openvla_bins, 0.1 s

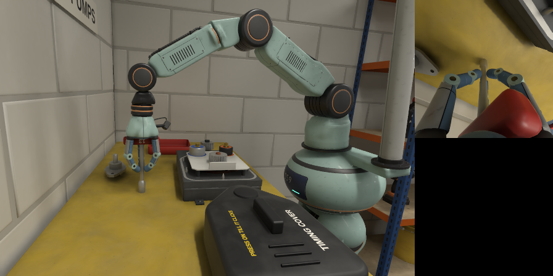R -191 83 680, -6 98 20, 35 21 -92, 12, tips 0 -13 147, 12 7 147, -13 8 147. Base. Camera 1161, 5 -98 -21

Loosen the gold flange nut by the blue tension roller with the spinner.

128 128 128 128 128 128 0 128 133 125 121 123 123 135 124 124 128 128 128
